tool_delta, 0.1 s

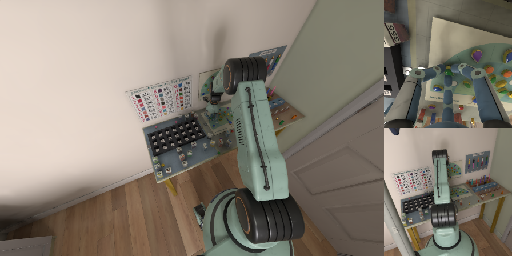R 139 705 608, 0 100 0, 99 0 12, 15, tips 0 -14 147, 13 8 146, -15 9 147. Base. Camera 1532, 0 81 59, 100 0 0

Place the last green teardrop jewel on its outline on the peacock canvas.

R500500505500500500486t500502499i498499499m504498498 B500500500
